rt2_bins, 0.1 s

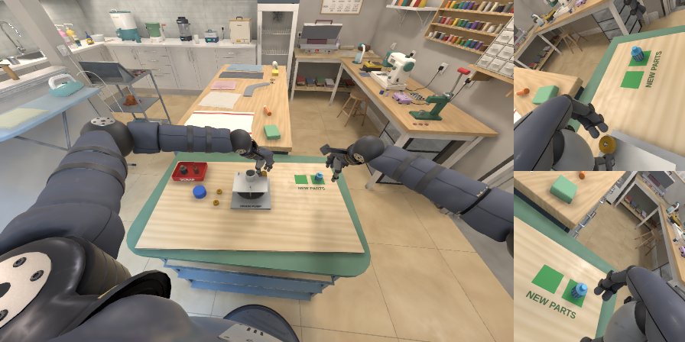R 666 -66 163, 0 0 -100, 97 26 0, 59, tips 14 9 124, 24 84 126, 6 83 125, -10 40 66, -21 39 59. L 589 189 142, 0 0 -100, -94 33 1, 28, tips 15 -25 124, 24 -68 125, 6 -68 125, -10 -41 65, -22 -39 59. Base. Head 22 46. Camera 125 31 645, 65 26 -72, 38 -93 0

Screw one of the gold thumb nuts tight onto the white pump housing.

0 128 128 128 128 128 128 99 128 128 128 128 128 128 128 128 128 128 128 128 128 128 128 128 128 127 128 128 163 180 128 128 128 128 128 128 128 128 128 128 129 129 128 128 128 128 128 128 128 128
